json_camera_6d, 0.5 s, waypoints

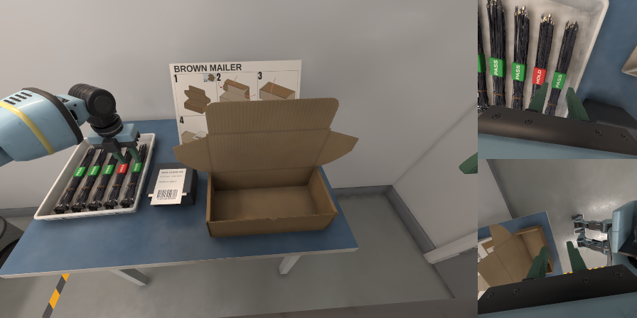R 248 22 186, 0 67 74, 7 74 -67, 36. L -343 1 620, 0 66 75, 99 -9 7, 36. Base. Camera 527, 0 -66 -75
{"right": {"position": [0.248, 0.022, 0.186], "rotation": [0.998, -0.049, 0.043, 0.065, 0.743, -0.666], "gripper": 0.036}, "left": {"position": [-0.343, 0.001, 0.620], "rotation": [-0.111, -0.748, 0.655, 0.994, -0.085, 0.071], "gripper": 0.036}, "base": [0.000, 0.000, 0.000]}

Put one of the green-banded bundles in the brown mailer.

{"right": {"position": [0.248, 0.022, 0.186], "rotation": [0.998, -0.050, 0.043, 0.066, 0.743, -0.666], "gripper": 0.036}, "left": {"position": [-0.341, 0.028, 0.651], "rotation": [-0.110, -0.749, 0.653, 0.994, -0.085, 0.070], "gripper": 0.036}, "base": [0.000, 0.000, 0.000]}
